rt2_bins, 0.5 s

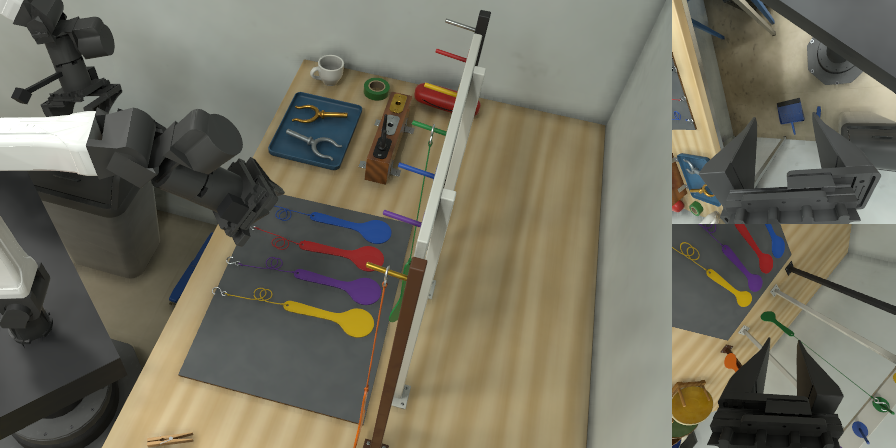R 439 -461 319, 69 -26 -67, 70 3 71, 36. L 279 34 111, -1 -38 -92, -62 73 -30, 75. Camera 136 -1046 1080, 37 51 -78, 84 -54 4

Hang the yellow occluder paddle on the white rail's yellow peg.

0 107 151 73 124 176 180 132 128 128 128 128 128 128 0
